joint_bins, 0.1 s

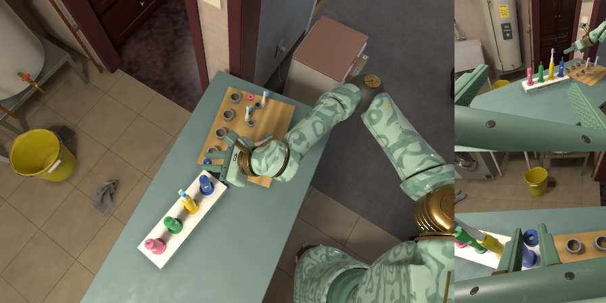R joints 87 68 -73 121 65 -84 -90, 585 -334 1058, 80 -11 -59, -14 -99 0, 21. L joints 15 62 24 136 -89 53 -42, 427 233 1208, 60 -79 -7, -78 -57 -28, 110. Torso joints 291. Base. Camera 487 -94 1781, 7 -35 -93, -99 -11 -3

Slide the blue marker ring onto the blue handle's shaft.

130 122 126 127 128 124 132 1 128 128 128 128 128 128 128 255 128 128 128 128
